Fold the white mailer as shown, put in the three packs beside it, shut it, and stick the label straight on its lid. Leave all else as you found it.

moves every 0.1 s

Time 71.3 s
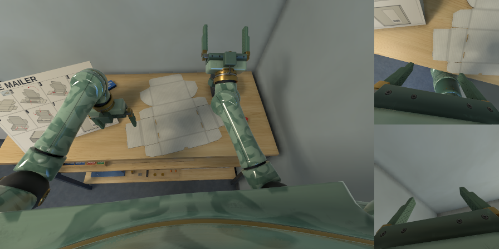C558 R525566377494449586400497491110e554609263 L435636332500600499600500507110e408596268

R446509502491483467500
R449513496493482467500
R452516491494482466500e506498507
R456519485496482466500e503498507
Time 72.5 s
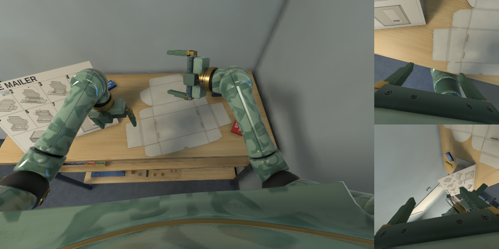C558 R485592355418531547501584446110e559607270 L435636332500600499600500507110e408596268

R506521476506482475500e503497507
R509519477506483476500e503497506
R512518479506484478500e503498506
R514515483506484480500e502498506
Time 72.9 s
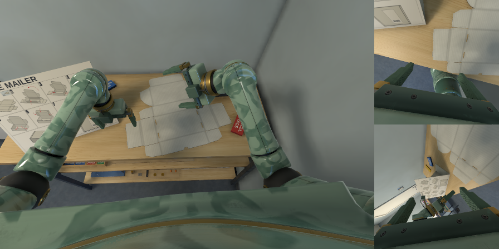C558 R488601345424556532542581458110e560606272 L435636332500600499600500507110e408596268

R515513486506485481500e502498506
R515511488506487483500e502497505
R515510489505488484500e502498504
R515508491504489486500e501498504
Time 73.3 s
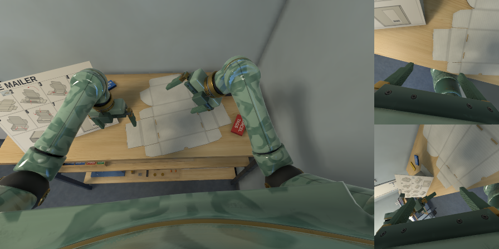C558 R495607340434572524567570476110e561605273 L435636332500600499600500507110e408596268

R514506494504491488500e501498504
R512505496504492490500e501499503
R510504496503494492500e500499502
R507502497502495494500e500499502
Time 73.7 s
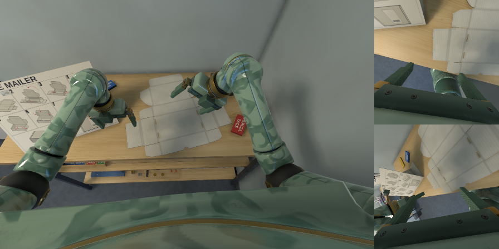C558 R500609338443580520579560488110e562605274 L435636332500600499600500507110e408596268

R505501498501497495500e500499502
R503501499501498497500
hold
hold
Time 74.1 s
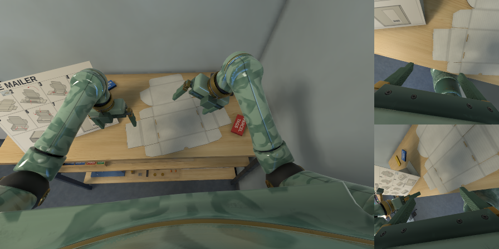C558 R501609337446582520583556491110e562605274 L435636332500600499600500507110e408596268

hold
B496499505
B485497519
B472494537
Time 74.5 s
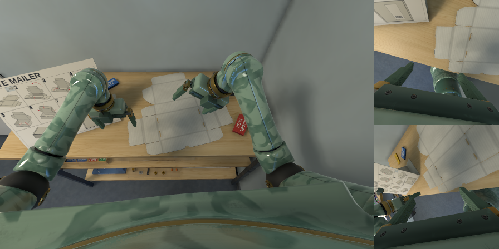C558 R501610337446582519582556491110e562605273 L435636332500600498600500507110e408596269

B464492547
B467493543
B478495527
hold
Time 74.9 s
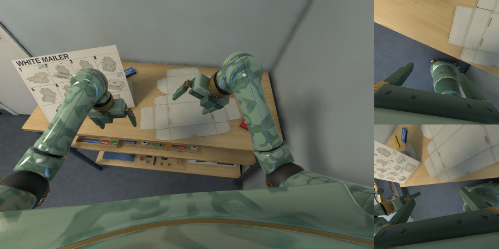C558 R501609338446582520582556492110e562605277 L435636333500600500600500507110e408597271

hold
L500501503
hold
hold
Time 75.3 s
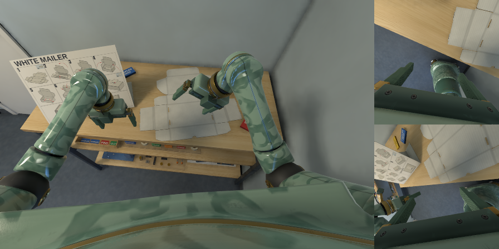C558 R501609337446582520582556491110e562605275 L435636333500600499600500507110e408596269

hold
hold
hold
hold
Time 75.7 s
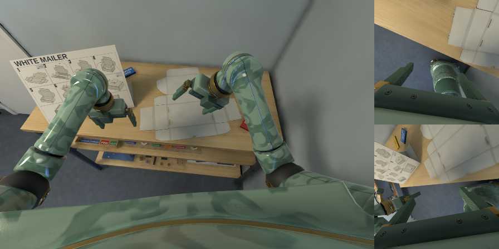C558 R501610337446582520582556491110e562605274 L435636332500600499600500507110e408596268

hold
R517499515500500500460 L519498511505504499500
R535498531500500500460 L538496524510508498500
R545498539500500500460e520488519 L549495530512511498500
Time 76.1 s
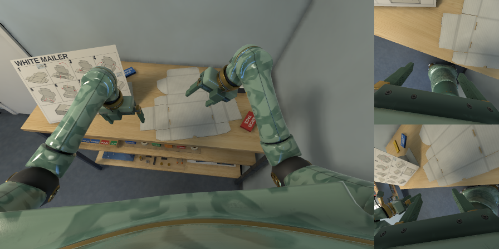C558 R510609345446582520582556491064e566603278 L445635338502600507600498500110e413597271

R545498538500500500460e516487519 L549494530513511498500
R543497537500500500460e515486520 L548495529514511497500
R542496537500500500465e515484521 L547494529514510497500
R543497537e513482521 L548494529513510497500
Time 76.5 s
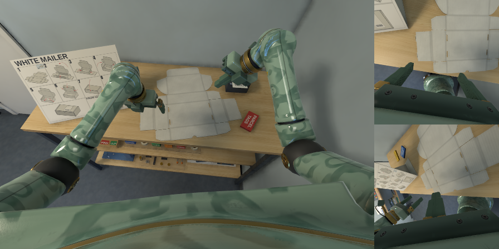C558 R528608361446582519582556491000e572597286 L465633350508597525599496484110e423597276

R541497535 L549493530513511498500
R527498522501501499500 L549494529513511498500
R510499508 L548494529514511497500
L547493528514511497500
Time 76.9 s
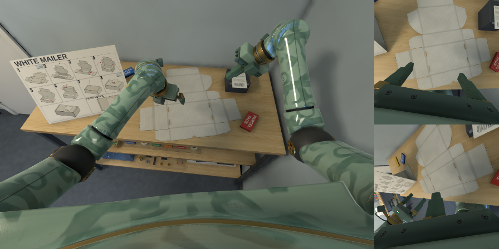C558 R537608369446582520582556491000e576592292 L485632362516590539595497468110e432594283

L548492528514511497500
L549493528513511497500
L546494527512510497500
L529495517509506498500
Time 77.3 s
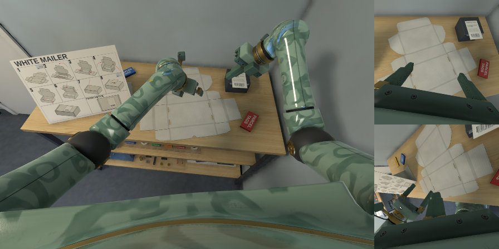C558 R537608368447582520583556491000e575592291 L504629373526582551589500455110e443588289

L511497506
hold
hold
hold
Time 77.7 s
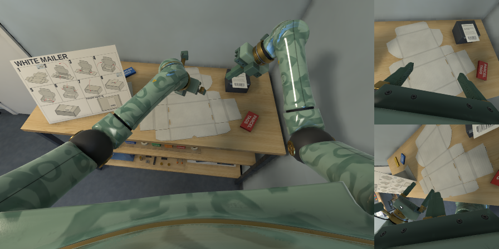C558 R537608368447582520583556491000e576592292 L505629374527581552589500454110e445588289

R500504500e510501501 L500503500e501505499
R499510500e521504501 L500510500e504514498
R500518500e527509502 L500518499e506523497
R500523500e526512502 L500524499499500500500e506528496
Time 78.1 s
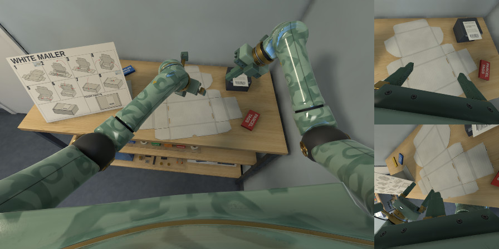C558 R537609368447582520583555491000e582588291 L505629373527581552589500454110e446588288

R500527500e524514501 L500529500e506529496
R500526500e519514502 L499528500e505529496
R500523499e515515502 L500524500e504527497
R500520499e513515503 L500520500e503526498
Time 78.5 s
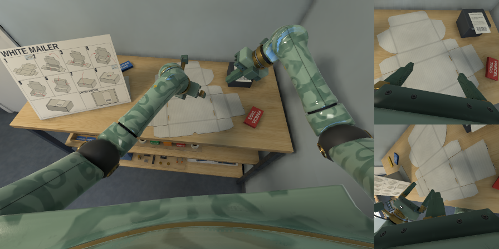C558 R537610366447582520583555491000e591585290 L505631371527581552589500454110e448590285

R500520500e512515503 L500520500e503526499
R500521500e512514504 L499521499e503527498
R500521500e512514503 L500522499e503527498
R500521499e512513503 L500521499e504527498
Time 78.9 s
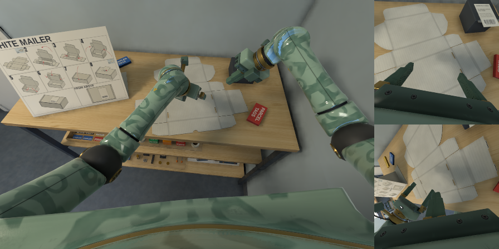C558 R538610364447582520583555491000e596582289 L505631369527581552589500454110e449592282

R499519499e512512504 L500519500e504526498
R500517499e513511505 L500517500e505526498
R500512500e514508506 L500514500e506526498
Re512500505 Le507517497
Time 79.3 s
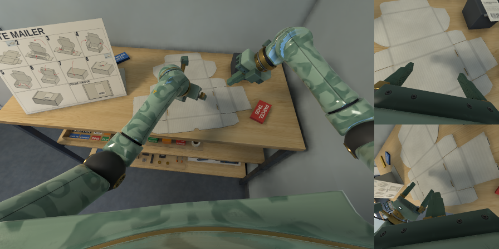C558 R538608362447582520583555491000e601580288 L506627367527581552589500454110e452595279

R501499500 L503502500e499498501
hold
hold
hold
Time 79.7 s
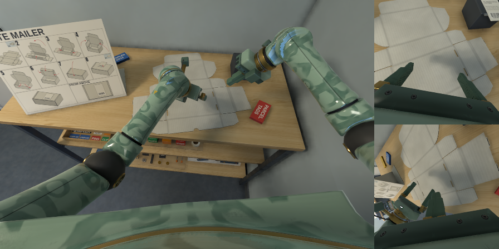C558 R538609362447582520583556491000e601580288 L506630367527581552589500454110e451595279

hold
L500500499
Re490511498
Re479520496
R500501499e473524495
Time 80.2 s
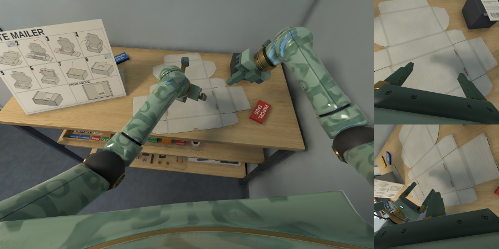C558 R538609362447582520582556491000e596584288 L506630367527581552589500454110e451595279

Re470522496
Re468521497
R501500500e467518498
Re477511498
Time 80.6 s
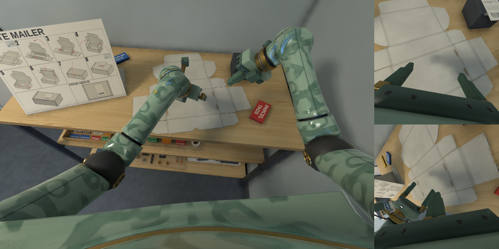C558 R538609362446582520582556491000e584592286 L506630367527581552589500454110e451595279

hold
R500500499
hold
hold
L501518499
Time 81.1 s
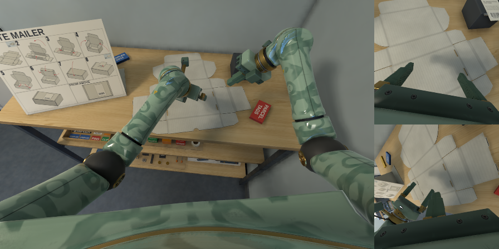C558 R538609362447582520583556491000e581593286 L506630367527581552589500454110e451595279

L502535499
L502535499
L501522499
L500514499
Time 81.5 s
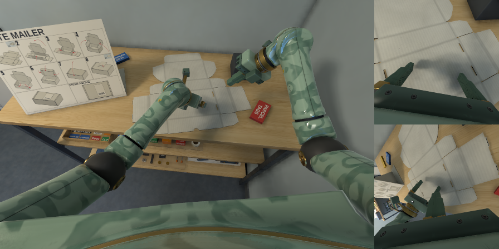C558 R538609362447582520583556491000e582593286 L507642367527581552589500454110e452595278

L500512499
L500507499
L498505498
L488505493
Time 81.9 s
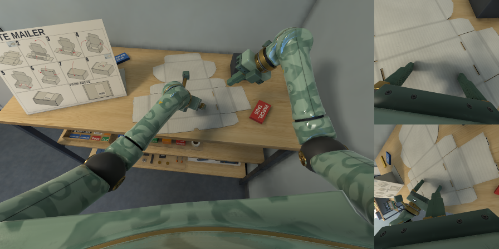C558 R538609362447582520583556491000e582593286 L506644367527581553589500454110e452595278

L476506488
L468506485
L466506484
L466506484
